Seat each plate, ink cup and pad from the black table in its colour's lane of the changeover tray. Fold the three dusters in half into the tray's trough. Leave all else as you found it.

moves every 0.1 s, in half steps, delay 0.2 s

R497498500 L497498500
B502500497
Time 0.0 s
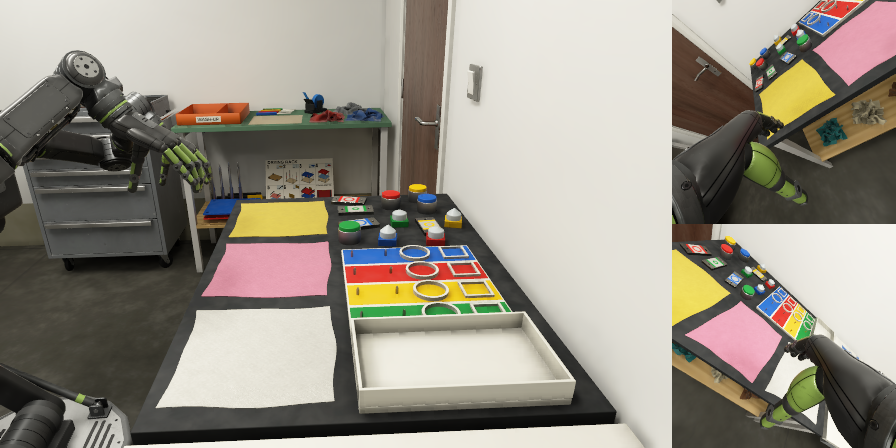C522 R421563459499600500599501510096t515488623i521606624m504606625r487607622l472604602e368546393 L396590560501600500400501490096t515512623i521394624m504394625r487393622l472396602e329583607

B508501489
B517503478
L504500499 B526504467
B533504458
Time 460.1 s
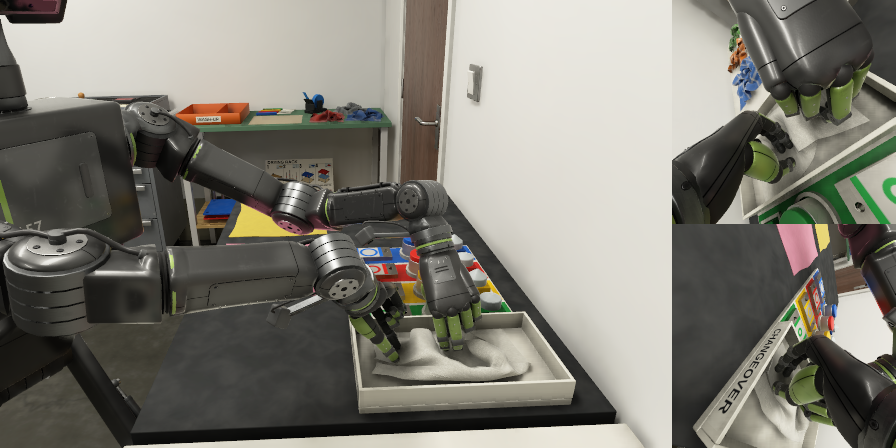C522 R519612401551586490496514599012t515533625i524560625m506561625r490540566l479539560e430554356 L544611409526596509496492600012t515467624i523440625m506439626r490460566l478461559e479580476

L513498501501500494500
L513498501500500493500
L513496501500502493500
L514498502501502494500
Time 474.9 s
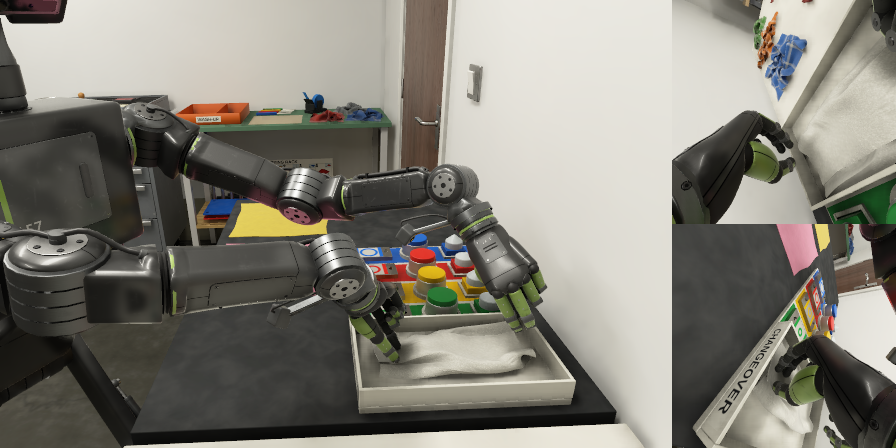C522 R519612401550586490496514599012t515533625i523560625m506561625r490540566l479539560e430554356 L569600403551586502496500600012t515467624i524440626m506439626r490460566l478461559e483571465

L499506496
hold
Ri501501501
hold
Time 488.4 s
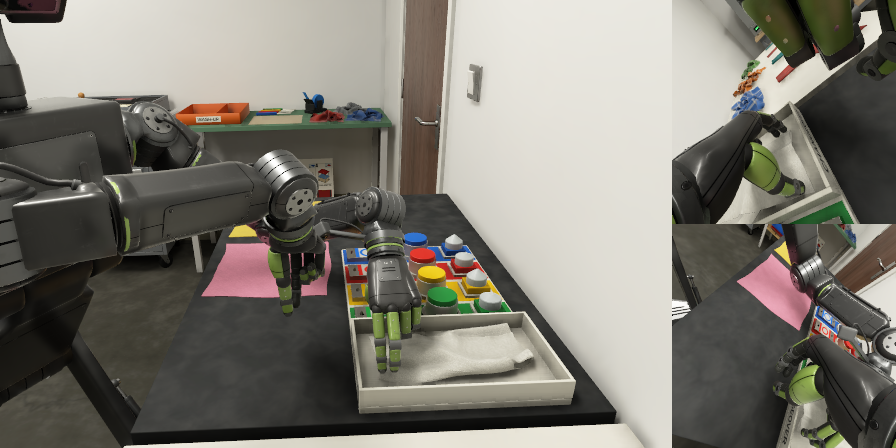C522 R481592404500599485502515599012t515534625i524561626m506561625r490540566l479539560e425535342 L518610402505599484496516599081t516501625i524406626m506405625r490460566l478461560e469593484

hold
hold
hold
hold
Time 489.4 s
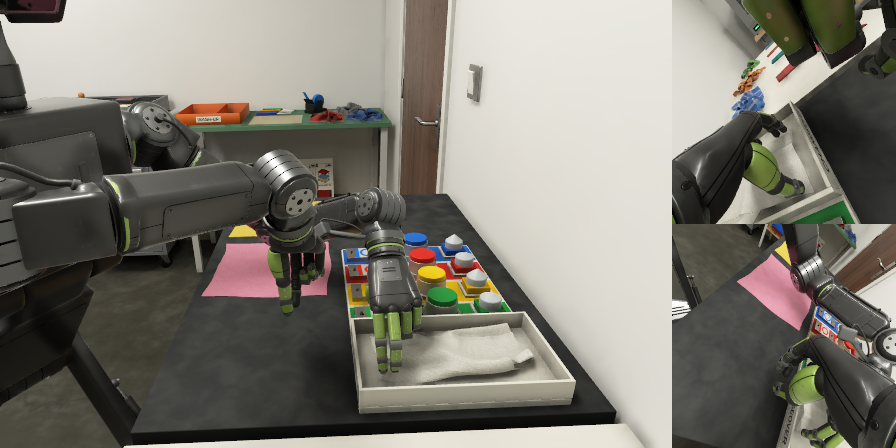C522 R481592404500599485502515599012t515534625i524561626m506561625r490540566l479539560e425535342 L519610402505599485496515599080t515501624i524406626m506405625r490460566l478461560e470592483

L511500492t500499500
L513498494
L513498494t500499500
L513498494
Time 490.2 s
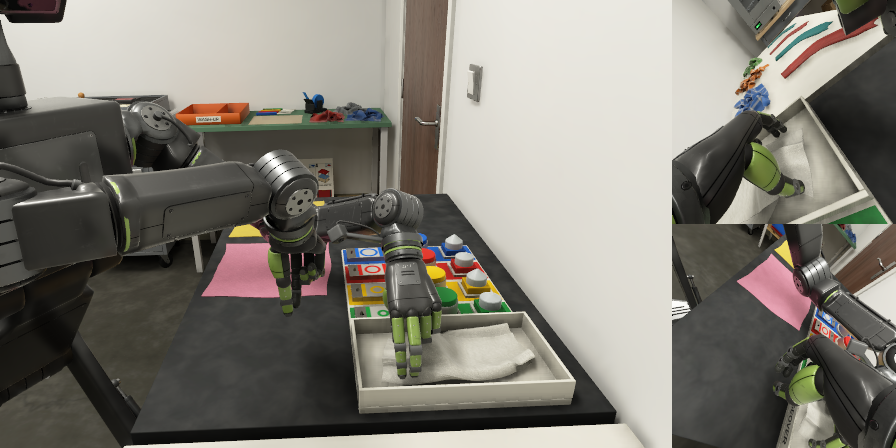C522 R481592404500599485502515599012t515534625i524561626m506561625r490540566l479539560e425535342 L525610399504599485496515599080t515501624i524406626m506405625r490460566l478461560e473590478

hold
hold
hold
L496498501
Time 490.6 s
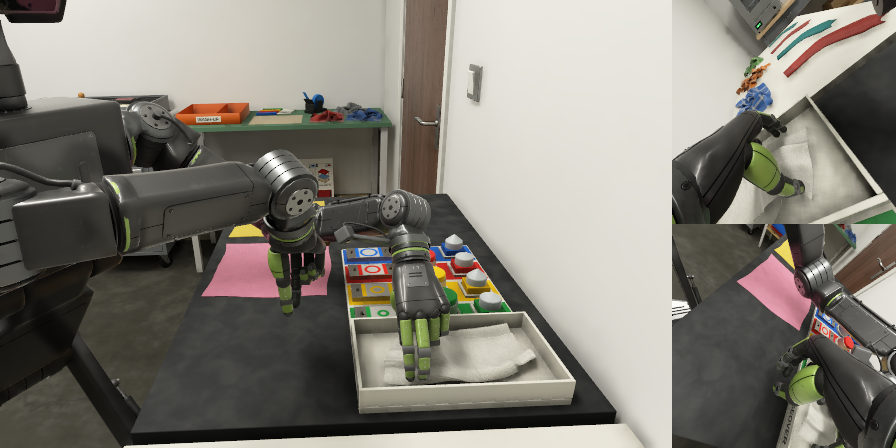C522 R481592404500599485502515599012t515534625i524561626m506561625r490540566l479539560e425535342 L527610398505599485496515599080t515501624i524406626m506405625r490460566l478461560e473589476

L491500501498500501500
L484500502
L482500503497500500500t501500500
L482500503497500500500
L484500502t502501500
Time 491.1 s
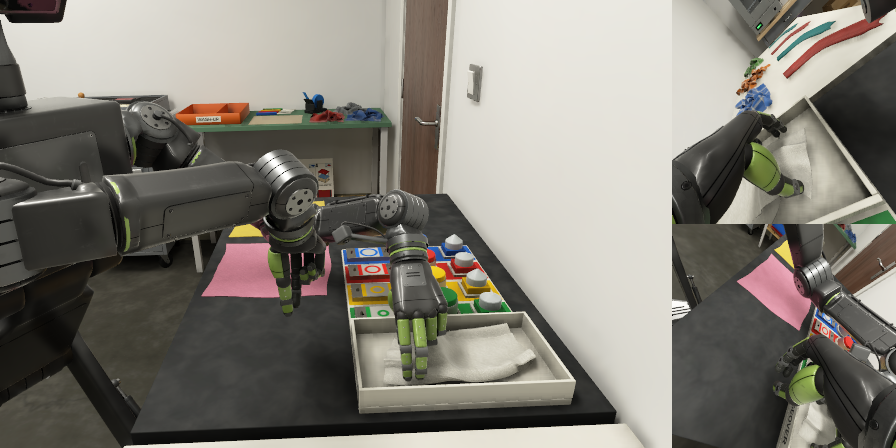C522 R481592404500599485502515599012t515534625i524561626m506561625r490540566l479539560e425535342 L526610398504599484496516599080t514500624i524406626m506405625r490460566l478461560e473590477

L483500500497500500500
L483500500496500501500
L483500500t503501500
L483502497
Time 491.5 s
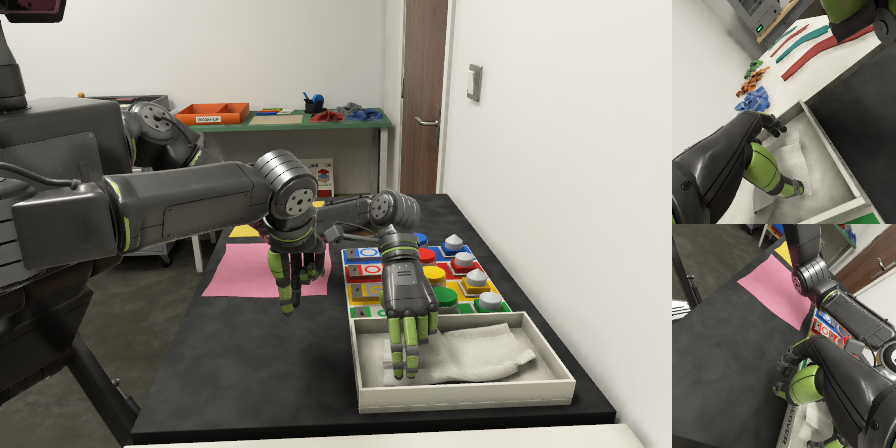C522 R481592404500599485502515599012t515534625i524561626m506561625r490540566l479539560e425535342 L522610398505598482496518598080t514501624i524406626m506405625r490460566l478461560e471592480

L485502493497500500500t503500500
L487500492496500501500
L489500491
L489500488496500501500
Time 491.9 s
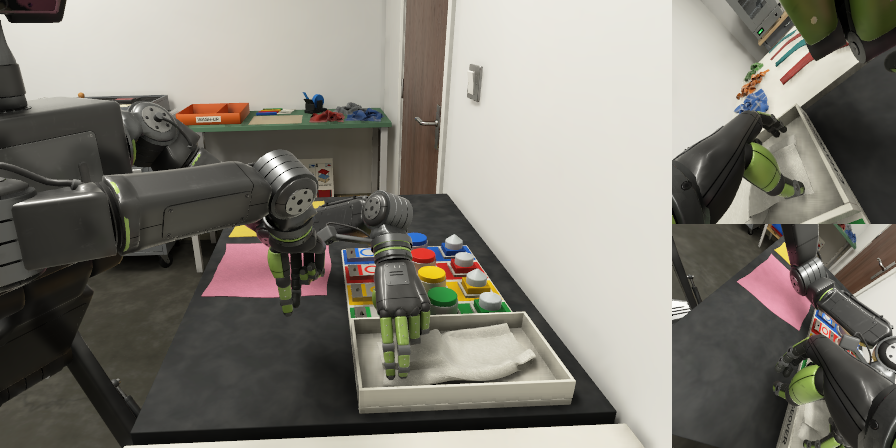C522 R481592404500599485502515599012t515534625i524561626m506561625r490540566l479539560e425535342 L520610398505598481496519598082t515502624i524406626m506405625r490460566l478461560e470593480

L488500486
L488498486496500501500t502498501
L491498487t501498501
L494500492t501497501
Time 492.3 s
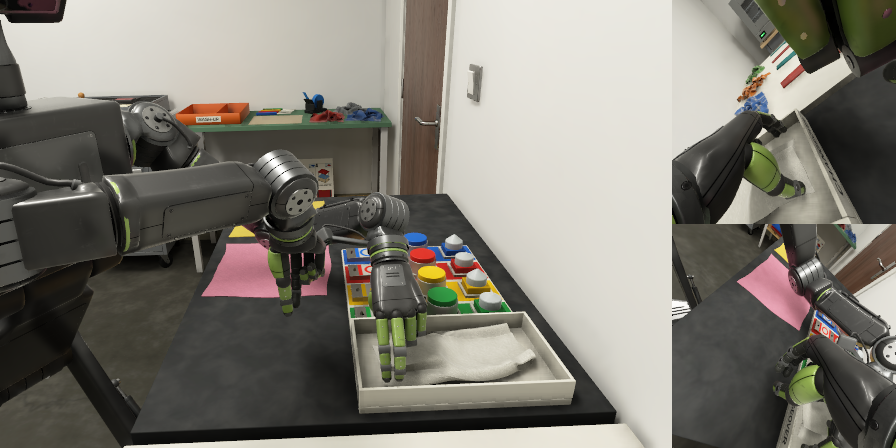C522 R481592404500599485502515599012t515534625i524561626m506561625r490540566l479539560e425535342 L518610396504598479496521598082t516502624i524406626m506405625r490460566l478461560e469594480

hold
Lt500497500
hold
L496500501
L495502506502500499500t499499500
L495502511504500499500
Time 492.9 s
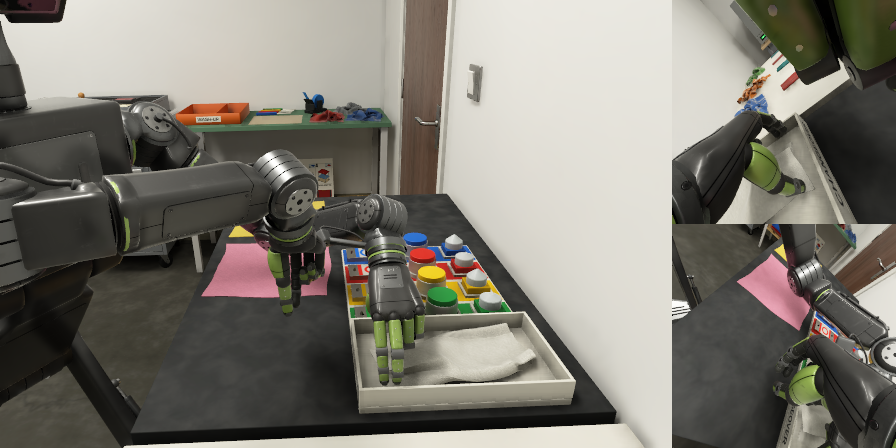C522 R481592404500599485502515599012t515534625i524561626m506561625r490540566l479539560e425535342 L518609394504597478496522597080t516500625i524406626m506405625r490460566l478461560e469594479

L495502513504500499500
L496502515504500499500t500502500
L496504515506500501500t500503500
L495504513506500501500
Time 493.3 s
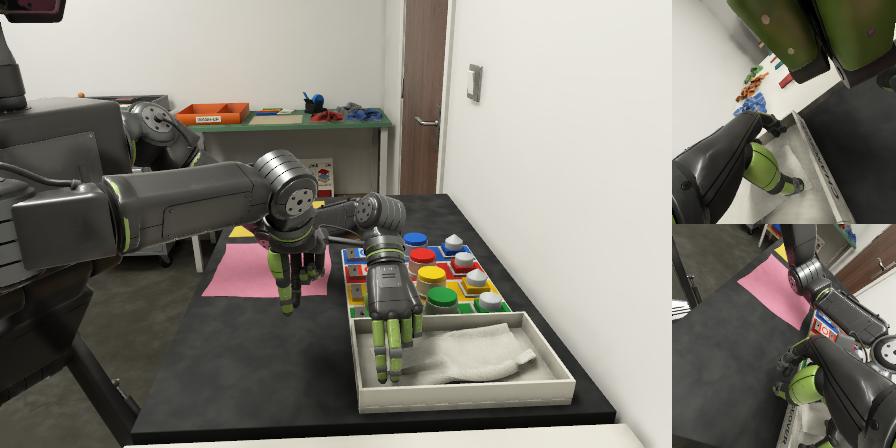C522 R481592404500599485502515599012t515534625i524561626m506561625r490540566l479539560e425535342 L517610396505598481496519598077t515498625i524406626m506405625r490460566l478461560e469594481

L495504513504500499500t500504500
L496502515504500499500t500503499
L496504515506500501500t500503499
L496502512504500499500t501503499
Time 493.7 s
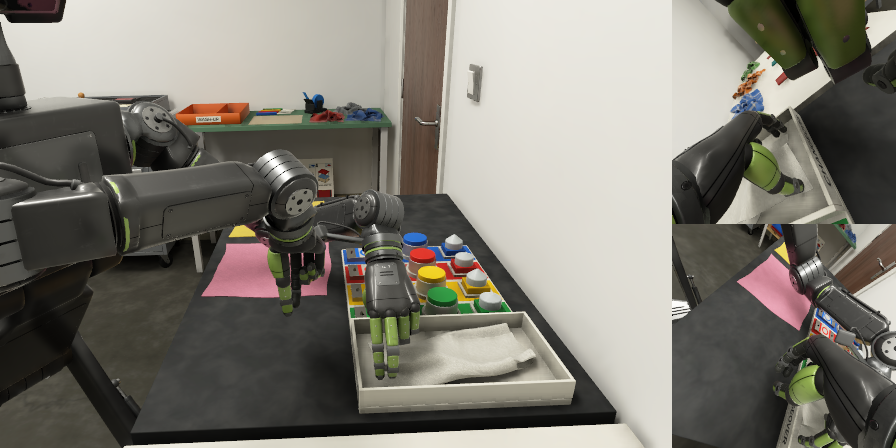C522 R481592404500599485502515599012t515534625i524561626m506561625r490540566l479539560e425535342 L516610400504599485496515599079t515500625i524406626m506405625r490460566l478461560e469593483

hold
hold
L497500500t501501500
hold
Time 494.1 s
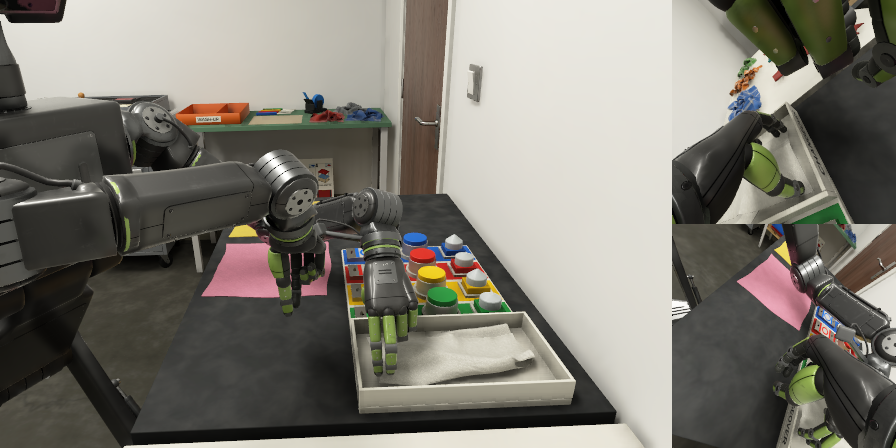C522 R481592404500599485502515599012t515534625i524561626m506561625r490540566l479539560e425535342 L516611402505599488496513599081t515502624i524406626m506405625r490460566l478461560e469593484

L497492500
L497482500t501500501
L497476500t500499501
hold
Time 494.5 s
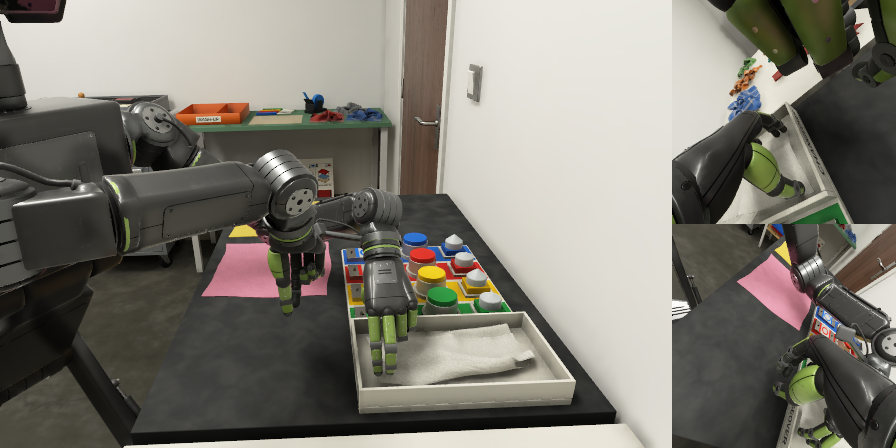C522 R481592404500599485502515599012t515533625i524561626m506561625r490540566l479539560e425535342 L516610402504599488496512599082t515503624i524406626m506405625r490460566l478461560e470592484

Lt500498500
hold
hold
L498496501501500502500t500493500i500509500m500509500
L498496504503500500500t500489500i500511500m500512500
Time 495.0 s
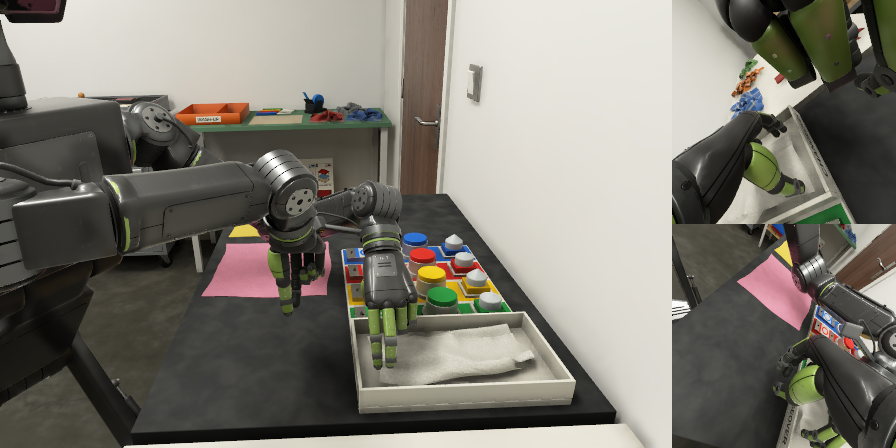C522 R481592404500599485502515599012t515534625i524561626m506561625r490540566l479539560e425535342 L516608402505599487496513599080t515500625i524406626m506405625r490460566l478461560e470592484

L497496507504500499500t500489500i500511500m500512500
L499496508507500500500t499491500i500504500m500505500
L499496508507500500500t499497500i500504500m500504500
L499496508507500500500t500497500i500503500m500503500
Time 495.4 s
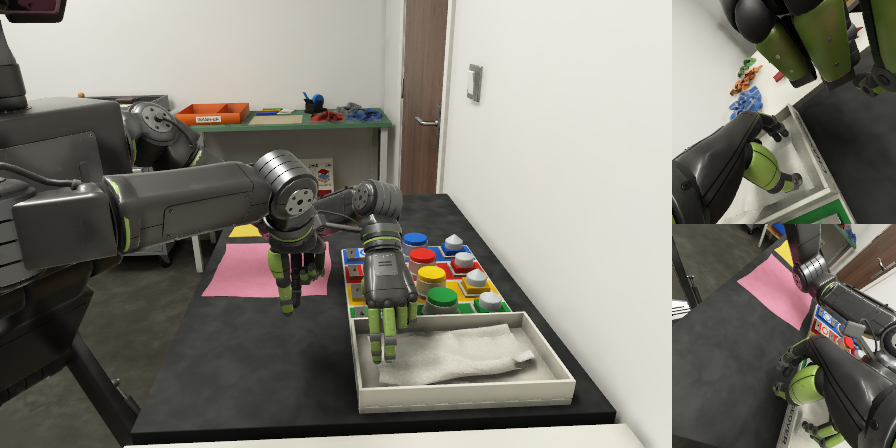C522 R481592404500599485502515599012t515534625i524561626m506561625r490540566l479539560e425535342 L516608403504599491496509599057t515489625i524417626m506418625r490460566l478461560e471591484

L499496508507500500500t500500499i500501500m500502500
L499496508506500501500t500494499i500503499m500504499r500500498l501500498
L497498507t500499500i500501500m500502500r499500500l501500500
L498498504503500500500t500494500i500504500m500503500r500500499l501500499
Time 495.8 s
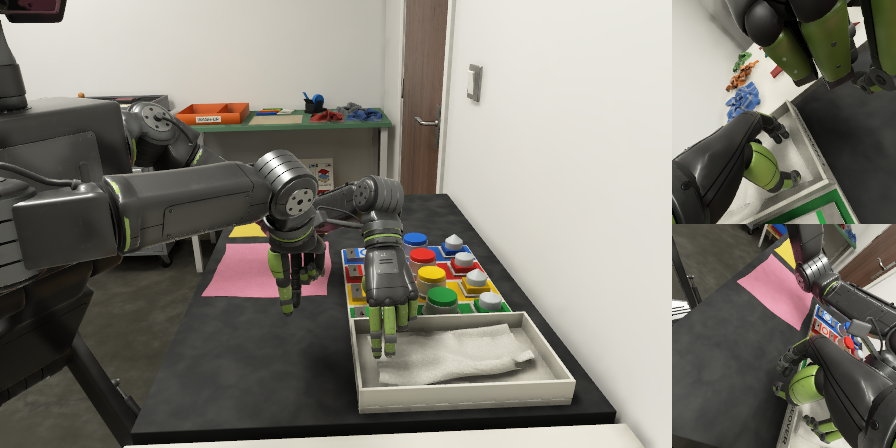C522 R481592404500599485502515599012t515534625i524561626m506561625r490540566l479539560e425535342 L516607405504600495496505600052t515487624i524419626m506420625r490460566l478461560e472590484

Lt500502500i500500501m500498500r500500501l500500501
L497496500
Lt500503500i500498500
hold
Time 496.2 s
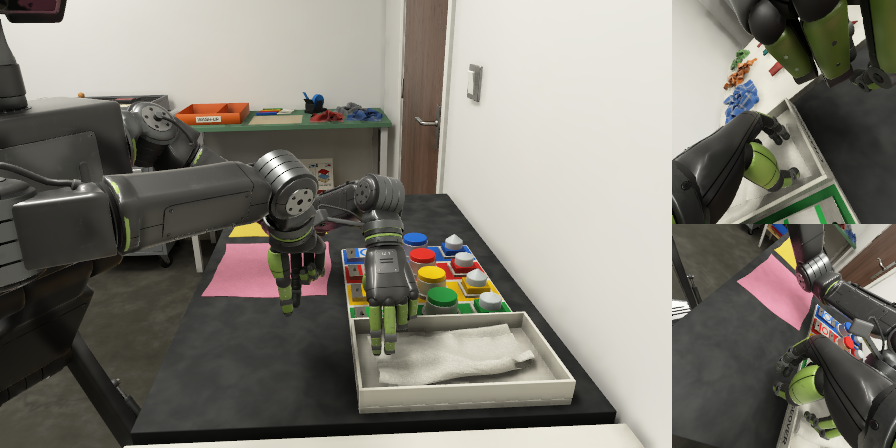C522 R481592404500599485502515599012t515534625i524561626m506561625r490540566l479539560e425535342 L516607406503600497496503600049t515485624i524421626m506421625r490460566l479461559e472589484

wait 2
L497500500
L497504500
L499508498
L499508498
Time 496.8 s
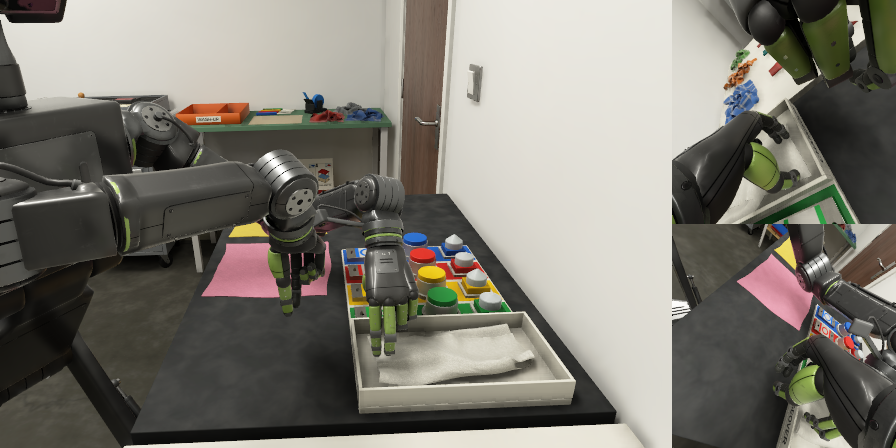C522 R481592404500599485502515599012t515534625i524561626m506561625r490540566l479539560e425535342 L516608406503600497496503600051t515486624i524420626m506420625r490460566l479461560e472589484

L499508498
L499508498
L499508498
L497508500
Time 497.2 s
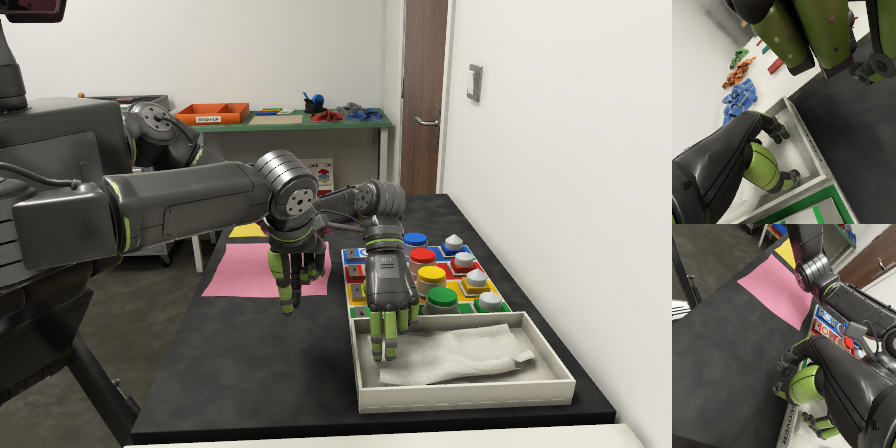C522 R481592404500599485502515599012t515534625i524561626m506561625r490540566l479539560e425535342 L517610406503600497496503600051t515486624i524420626m506420625r490460566l479461560e471590484

L497508500
L499508498
L497498500
hold
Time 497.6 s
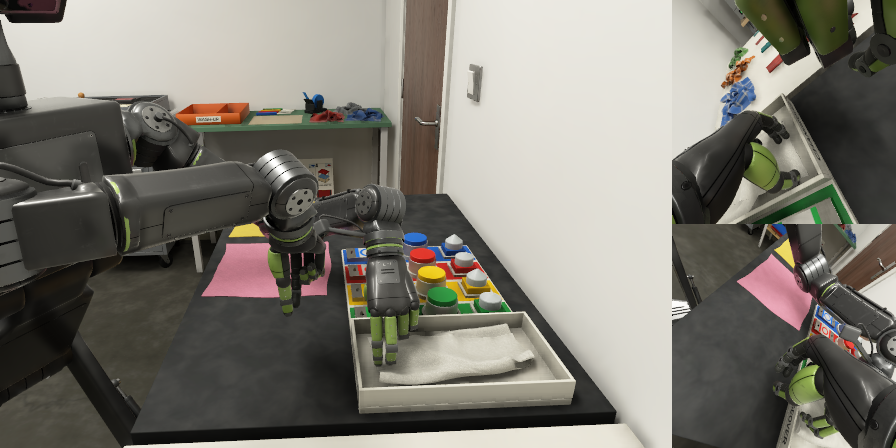C522 R481592404500599485502515599012t515534625i524561626m506561625r490540566l479539560e425535342 L517612406503600497496504600051t515486624i524420626m506420625r490460566l479461560e471591484

hold
Lm501500501
hold
hold
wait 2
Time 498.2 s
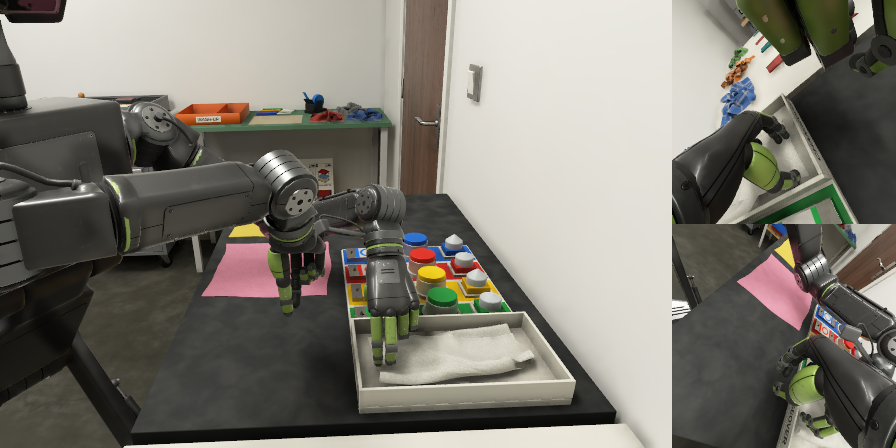C522 R481592404500599485502515599012t515534625i524561626m506561625r490540566l479539560e425535342 L517612406503600497496504600051t515486624i524420626m507421625r490460566l479461560e471591484

L497500500
hold
L497502500
Lm499500500
hold
hold
Lt500499501
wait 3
Lt500491500i500509500m500508500
Lt500488500i500512500m500512500
Lt500487499i500513500m500512500
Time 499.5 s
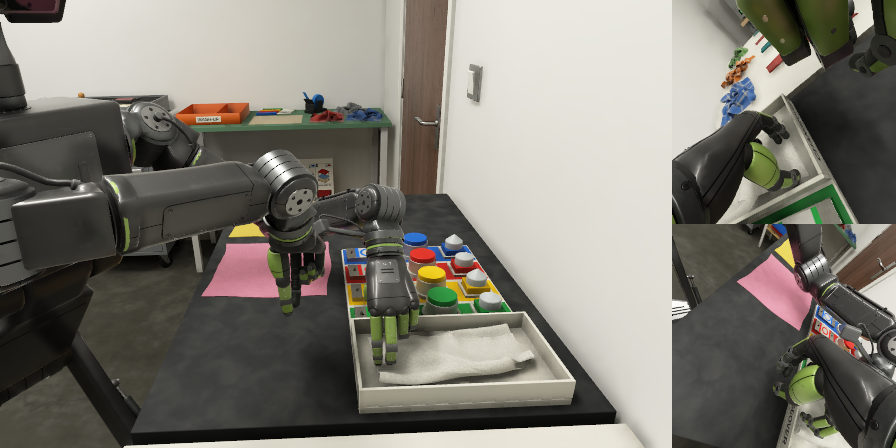C522 R481592404500599485502515599012t515534625i524561626m506561625r490540566l479539560e425535342 L517612406503600497496503600048t515485625i524422626m506422625r490460566l479461560e471591484

Lt500487499i500513500m500512500
L497502500t500495500i500506500m500505500
Lt500497500i500505500m500505500
Lt500497500m500503500
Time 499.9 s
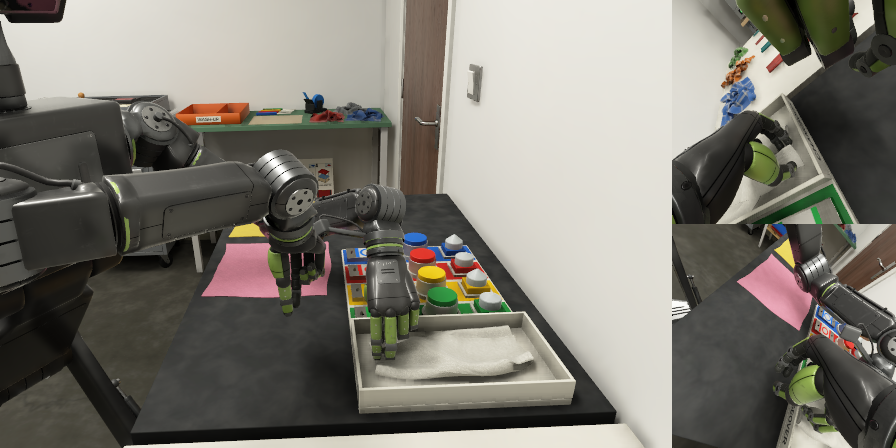C522 R481592404500599485502515599012t515534625i524561626m506561625r490540566l479539560e425535342 L517612406503600497496503600019t515471624i524438626m506437625r490460566l479461560e471591484

Lt501498499i500503499m500501500
Lt501493498i500505499m500503499r500500499l500500499
L497502500t501490497i499507498m500505498r500500497l501500497
L497502500
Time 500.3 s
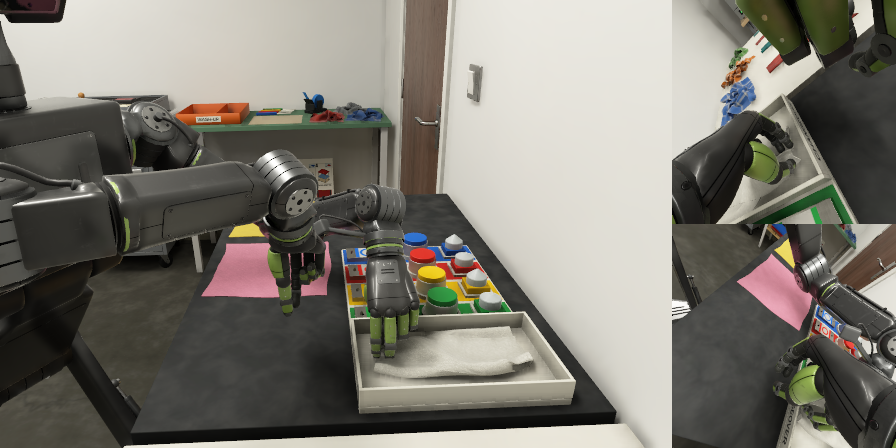C522 R481592404500599485502515599012t515534625i524561626m506561625r490540566l479539560e425535342 L517612406503600497496504600013t515468624i524441625m506439625r490460566l479461559e471591484

Lr500500497
Lm500501500r500500497l501499497
L497502500
Lt500498500i500501500r500500497
Lt500499500m500500501r500500497l500500498
Lt500500501r500499497l500500498
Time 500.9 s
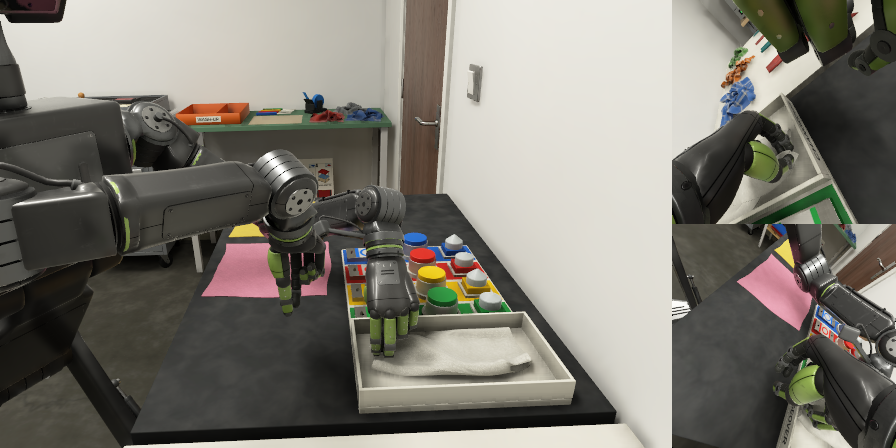C522 R481592404500599485502515599012t515534625i524561626m506561625r490540566l479539560e425535342 L517612406503600497496504600003t516462622i523445624m506443623r490460560l479460554e471591484

Lt500501500i500500501r500499499l500499499
Lt500502501m500499501r499498500l500499500
L498502501r499499502l500500502
Lt500502501r500500503
Li501499500l500501503
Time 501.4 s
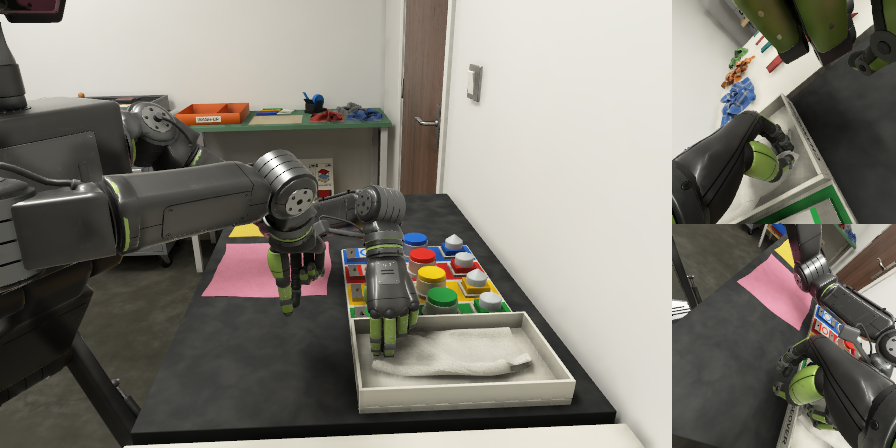C522 R481592404500599485502515599012t515534625i524561626m506561625r490540566l479539560e425535342 L517612406503600496496504600004t516463623i523446625m506443624r490459559l479459553e471591484

Lr500500503
L497502500t500502501l501501502
Lr500500502l501500502
hold
Lr500500502l500500501
hold
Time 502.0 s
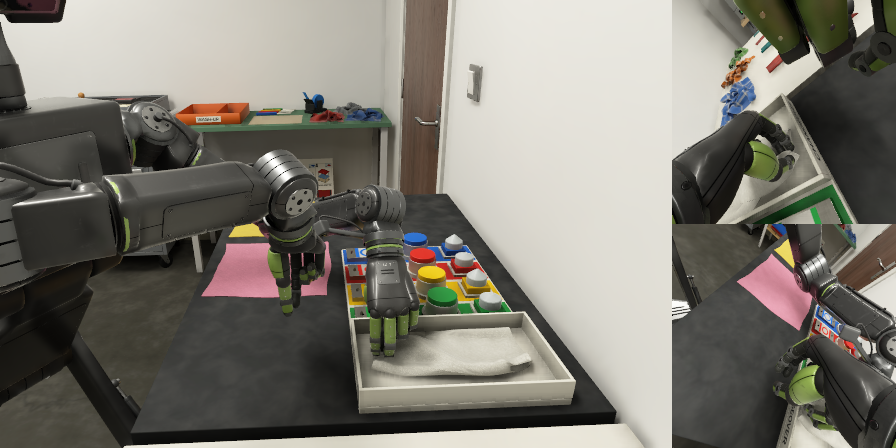C522 R481592404500599485502515599012t515533625i524561626m506561625r490540566l479539560e425535342 L517612406503600497496504600004t516463624i524445625m506443624r490459564l479461558e471591484

Ll500500501
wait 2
L497492500
L497488500
L497488500
Lr500501500
hold
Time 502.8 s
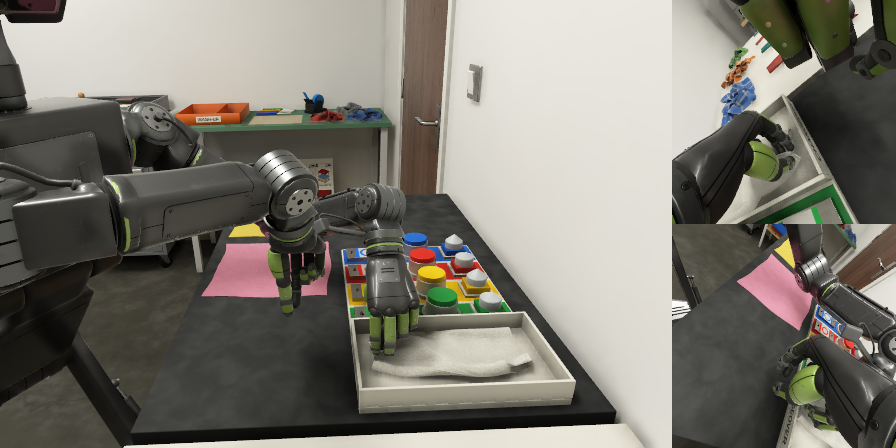C522 R481592404500599485502515599012t515534625i524561626m506561625r490540566l479539560e425535342 L517611406503600497496503600007t515465624i524445625m506442625r490459565l479460559e471590484

hold
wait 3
Lt500503500i500497501m500498501
Lt500507500i500491501m500493501r500500501l500500501
Lt500509500i500488500m500490500
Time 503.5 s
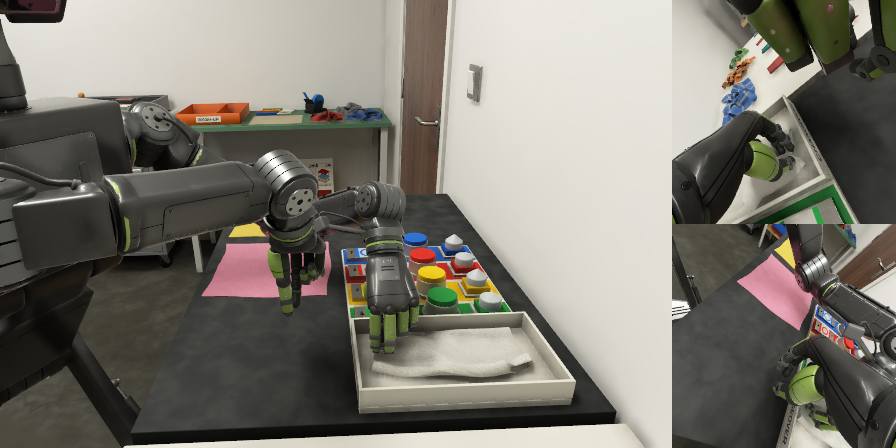C522 R481592404500599485502515599012t515534625i524561626m506561625r490540566l479539560e425535342 L517610406503600497496503600007t515465624i524445625m506442625r490460565l479460559e471590484

Li500490500
hold
hold
hold
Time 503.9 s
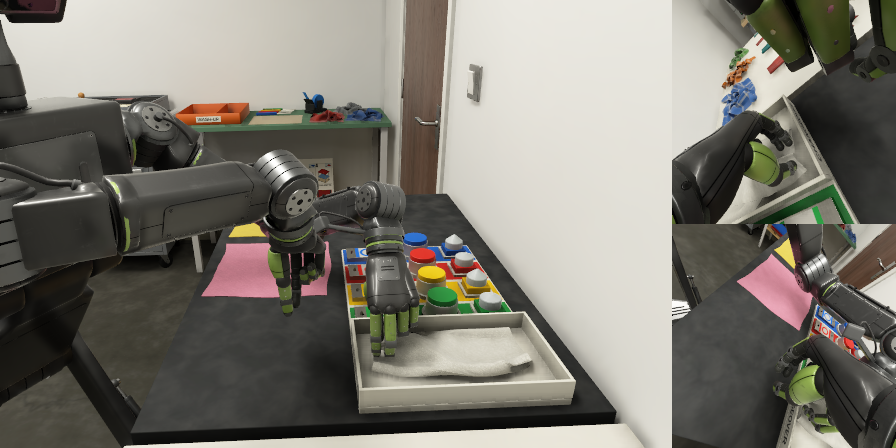C522 R481592404500599485502515599012t515534625i524561626m506561625r490540566l479539560e425535342 L517610406503600497496503600026t515474624i524433625m506432625r490460566l478461559e471590484

hold
hold
R507498500t500488500i500511500m500511501 L497484500
R517498500m500512501 L497468500
R524498503502500496500m500510500 L500456500
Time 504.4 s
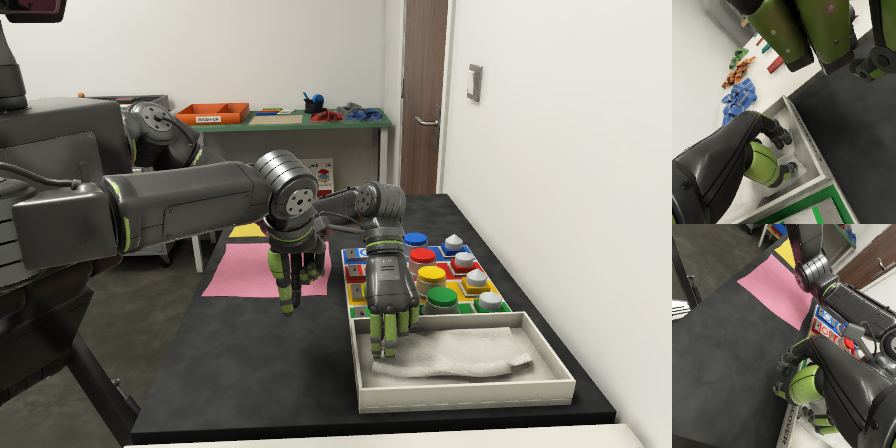C522 R481592404500599485502515599012t515533625i524561626m506561625r490540566l479539560e425535342 L517610406503600497496503600028t515475624i524432626m506432625r490460566l478460560e471590484

R530498501504498492500 L504452499
R532500500506498488500 L513456501500500497500
R532502500508498484500 L523462501501500494500
R530502498509496481500 L537472501501500492500
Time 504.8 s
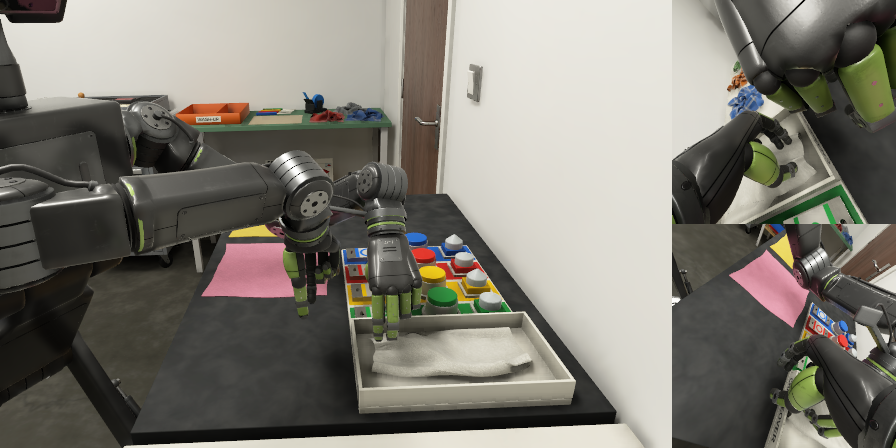C522 R488592404503599487501513599035t515522625i524572626m506572625r490540566l479539560e427536345 L518601406503600497496504600028t515475624i524432626m506432625r490460566l478460560e474587483

R530500498510496480500 L547482501502500489500
R530500498510498480500 L550488501502500486500
R530502498509498481500 L553488502502500486500
R529502499509496481500 L553488502501500487500
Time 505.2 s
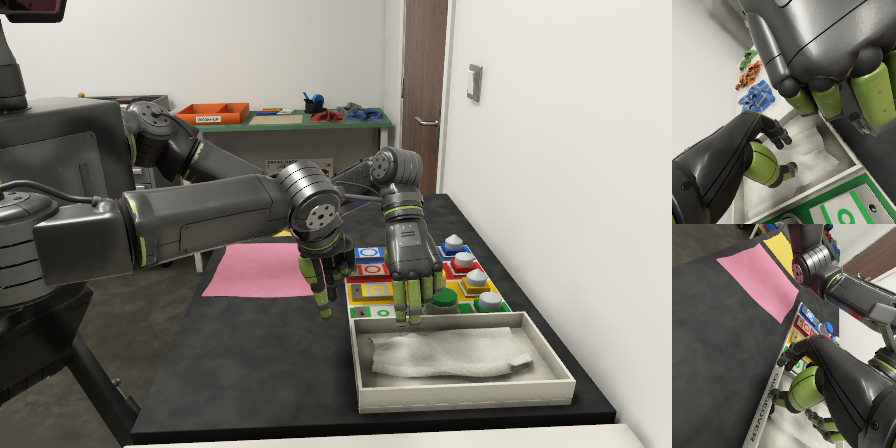C522 R496593405516599495501505600035t515522625i524572626m506572625r490540566l479539560e427540345 L527596407510599498496502600028t515475624i524432626m506432625r490460566l478460560e478582481

R530502501510496480500 L553488502501500487500
R529504499510496480500 L553488502501500487500
R528508497509496481500 L553488502501500487500
R526512499507498485500 L553488502502500486500
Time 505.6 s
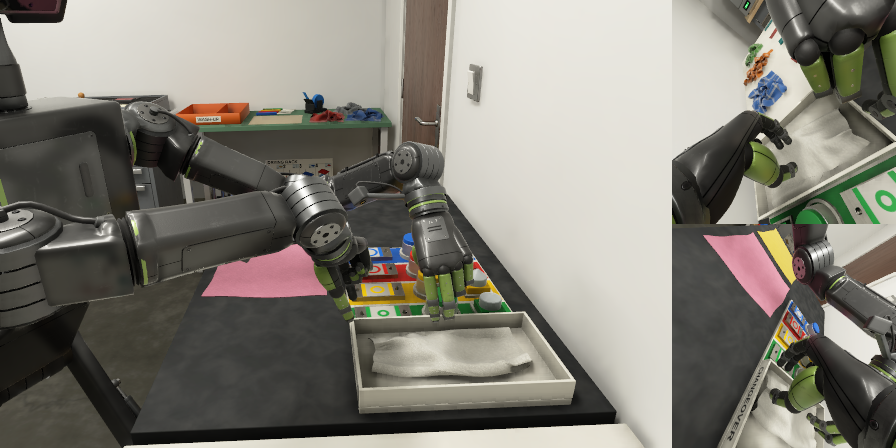C522 R505594405532595504498497600035t515522625i524572626m506572625r490540566l479539560e427546345 L541594408520598499496501600028t515475624i524432626m506432625r490460566l478460560e481576476

R524518500506500491500 L553488502502500486500
R523522501504500495500 L553488502501498487500
R521526502 L553490502501498487500
R517528500 L548490502501500487500
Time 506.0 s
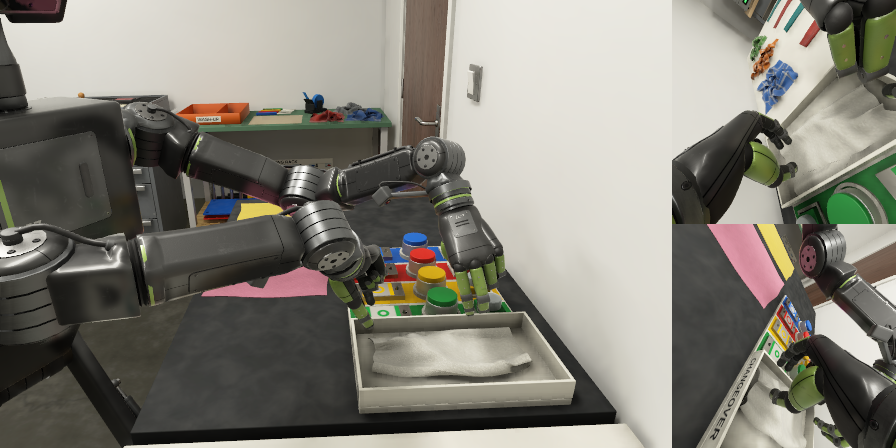C522 R511597405538592508497493600035t515522625i524572626m506572625r490540566l479539560e427549347 L552592408528596501496500600028t515475624i524432626m506432625r490460566l478460560e483572473

R514526500 L543490501501500487500
R512520499 L533490501500500490500
R506514501 L520492500501500494500
R500506500 L507494500
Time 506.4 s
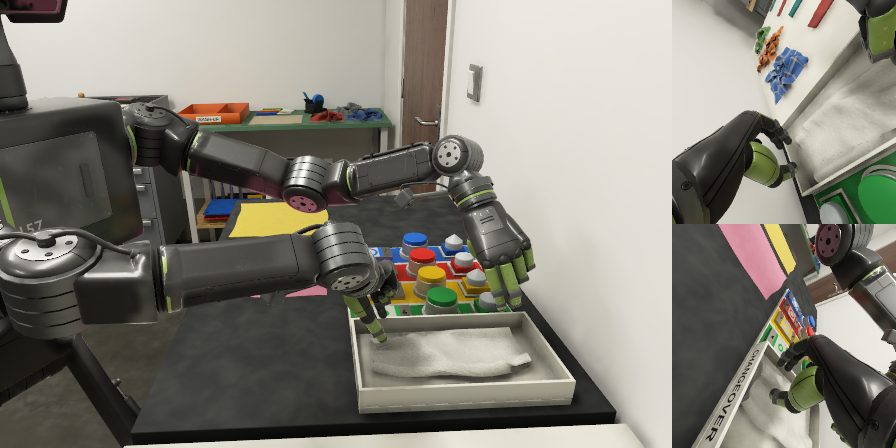C522 R515604406538592509496492600035t515522625i524572626m506572625r490540566l479539560e430554356 L565591409536593501496500600028t515475624i524432626m506432625r490460566l478460560e486564468

L500496500500500497500
hold
L496498501
hold
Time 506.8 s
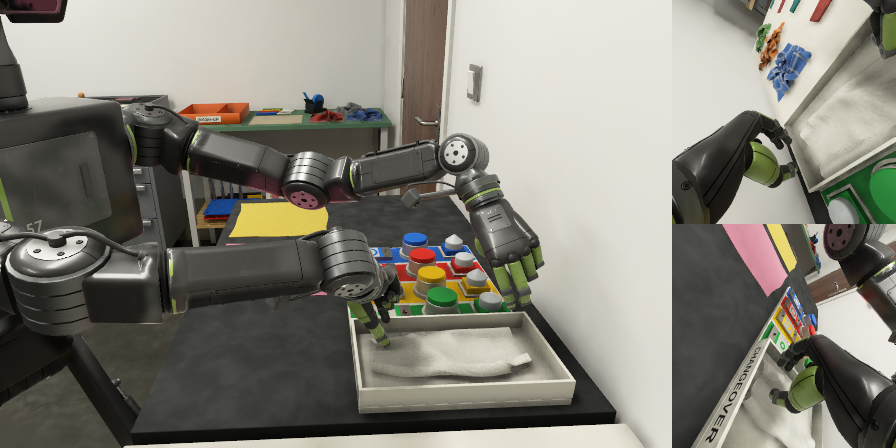C522 R516605406538592508496492600035t515522625i524572626m506572625r490540566l479539560e430554357 L566590409538593502496500600028t515475624i524432626m506432625r490460566l478460560e486563467

hold
R496502501t500504500i500497500m500499500l500500499
R497508502t501509499i500495499m500497499r500500498l500500498
R496514505499500498500t500503500i500498500m500499500r500500499l500500499
R496516508t500506498i500497499m500497499r500500499
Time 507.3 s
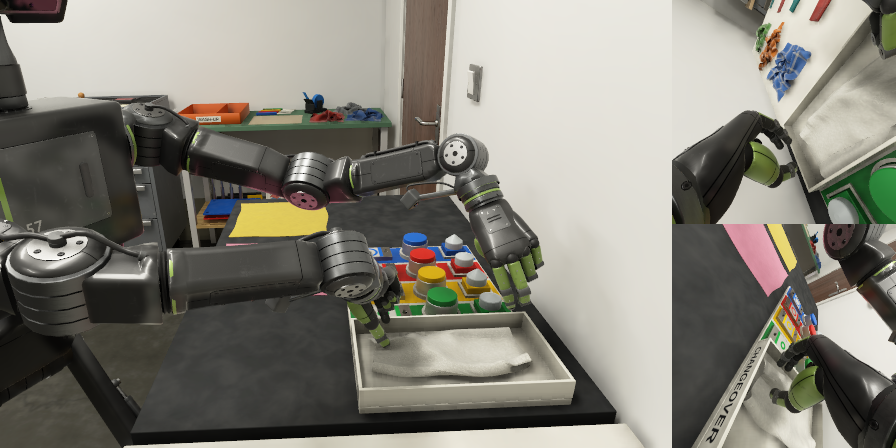C522 R516606406539592508496493600030t515525625i524569626m506571625r490540566l478539559e430555358 L566590409538593502496500600028t515475624i524432626m506432625r490460566l478460560e486563467

R495514506t499500500i500499500m500500501r500500501
R495508503t500505499i500497499m500498499r500500499
R496502501t501507498i499496499m500497499r500500497l501501497
Rt500497500i500501500m500497500r500500501l501500501
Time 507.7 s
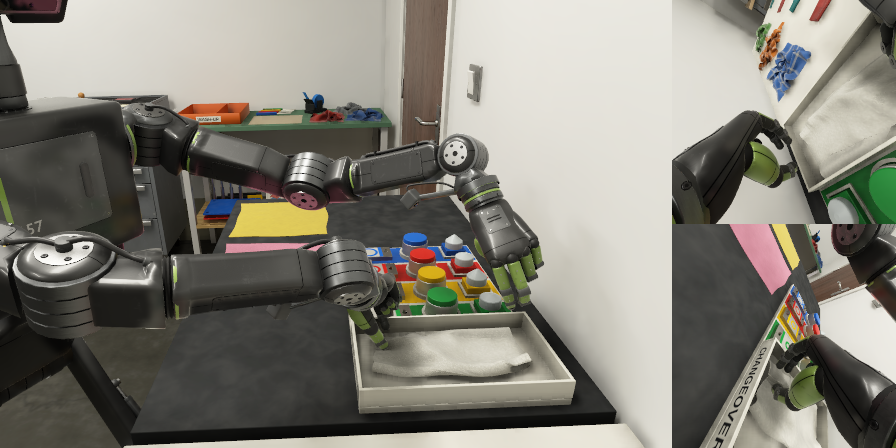C522 R516610407539592508496493600024t515529624i524567625m506570625r490540565l478539559e430556359 L566590409538593502496500600028t515475624i524432626m506432625r490460566l478460560e486563467

Rt500495501i500502501m500499501
R496498501500498500500m500500501r500500502l500500502
hold
hold
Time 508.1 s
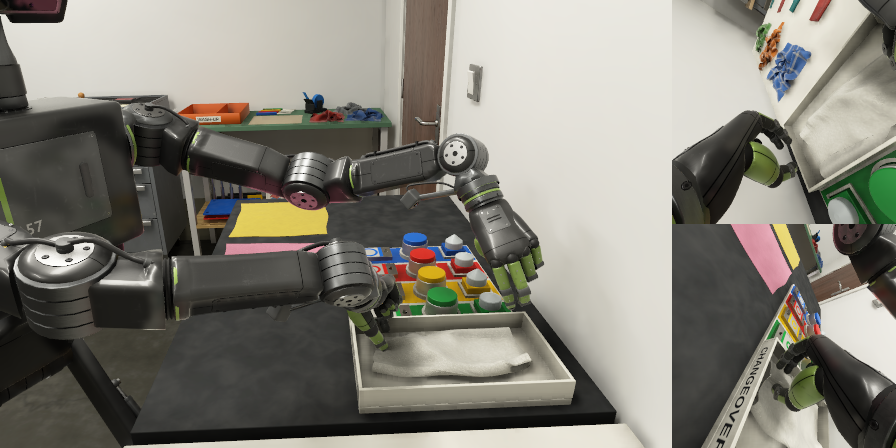C522 R516610407539592508496493600025t515527624i524567625m506568625r490540566l479539560e430557359 L566590409538593502496500600028t515475624i524432626m506432625r490460566l478460560e486563467

R494496499
hold
R496498498
R494500499
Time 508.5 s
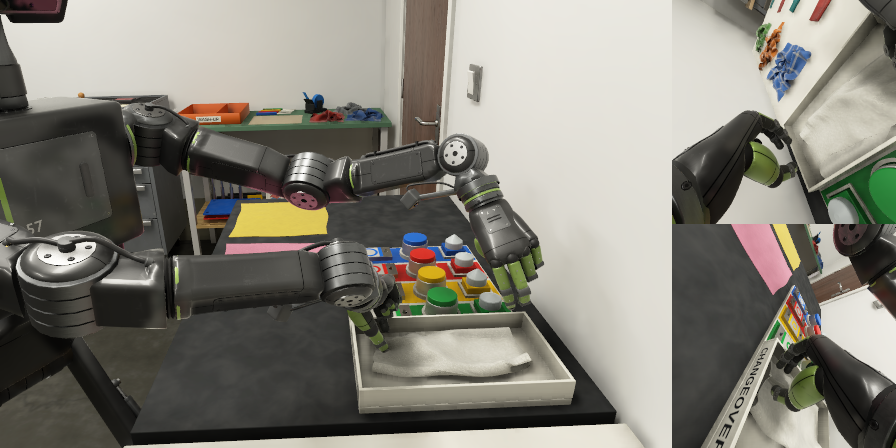C522 R516610407539592508495493600026t515527624i524568626m506568625r490540566l479539559e430557359 L566590409538593502496500600028t515475624i524432626m506432625r490460566l478460560e486563467

R496504501
R494504499
R496504501500502500500
R494504499
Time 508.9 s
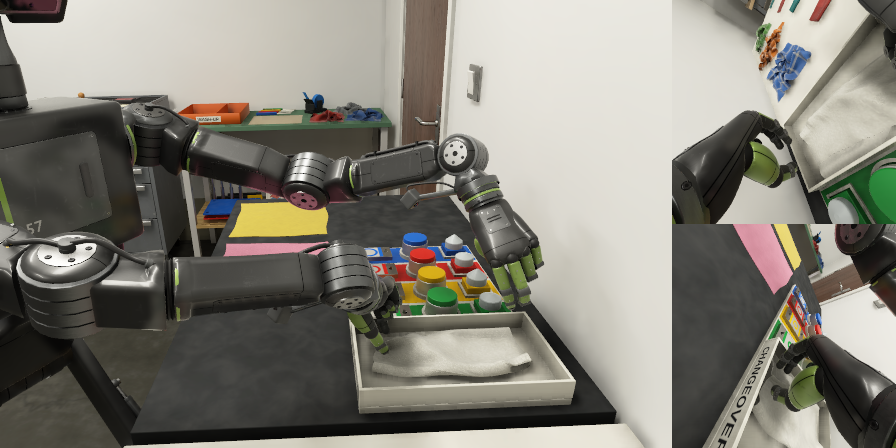C522 R516611407539592508495493600026t515527624i524568626m506568625r490540566l479539559e430557360 L566590409538593502496500600028t515475624i524432626m506432625r490460566l478460560e486563467

R494504499
R494504499
R496504501
R496502501
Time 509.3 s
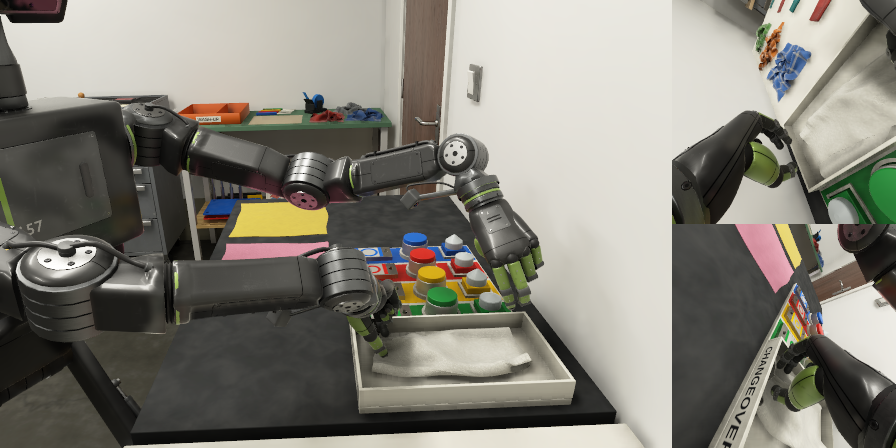C522 R516612407539592508496493600026t515527624i524568626m506568625r490540566l479539559e430558359 L566590409538593502496500600028t515475624i524432626m506432625r490460566l478460560e486563467

R496498501
hold
hold
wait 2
R496498498
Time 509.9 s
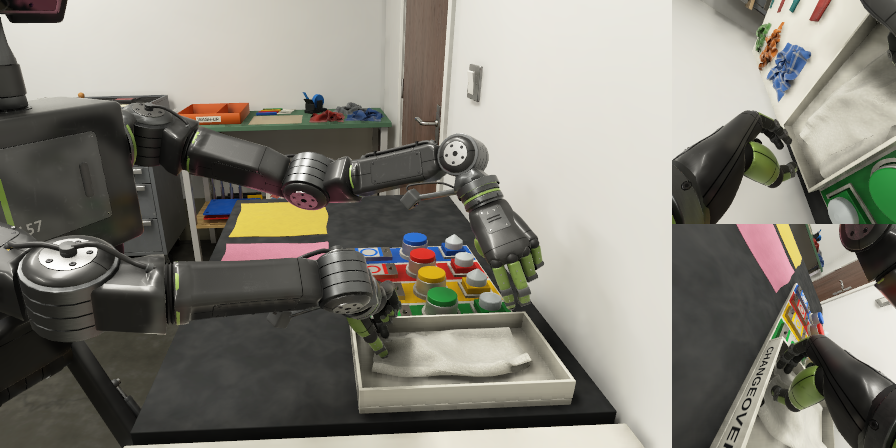C522 R516613407539592508496493600026t515527624i524568626m506568625r490540566l479539559e430558360 L566590409538593502496500600028t515475624i524432626m506432625r490460566l478460560e486563467

Rt500501501i500498500m500499500
Rt500505500i500495500m500495500
Ri500494500
Rt501506500i500494500m500495500
Ri500494500m500495500
Rt501504500i500494500m500495500
R497500500t500505500i500494500m500495500
